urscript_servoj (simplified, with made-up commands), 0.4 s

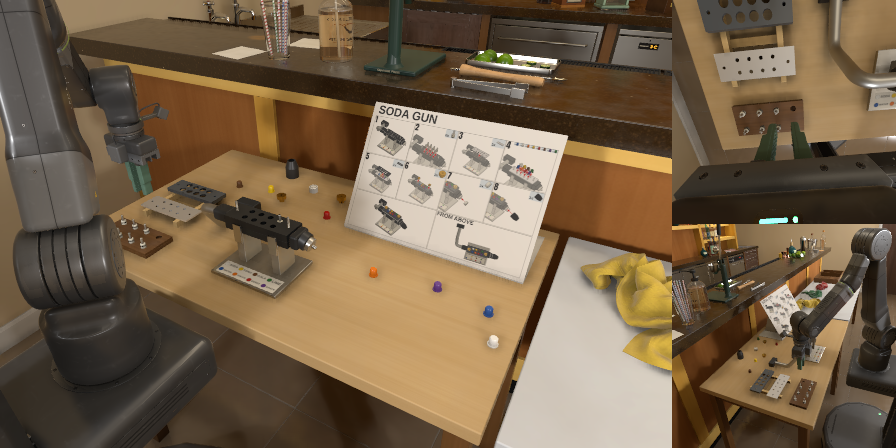R joints -49 28 103 0 49 49, 370 254 916, 0 -1 -100, -1 -100 1, 19. Torso joints 428. Base. Camera -220 -609 1416, 72 44 -54, 51 -86 -2
servoj([-0.8493, 0.4838, 1.7997, -0.0034, 0.8638, 0.8583])
rq_move(210)
set_torso([0.428])
set_base([0.000, 0.000, 0.0000])

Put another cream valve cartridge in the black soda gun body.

servoj([-0.8827, 0.6393, 1.8205, 0.0060, 0.6828, 0.8845])
set_base([0.000, 0.000, 0.0001])
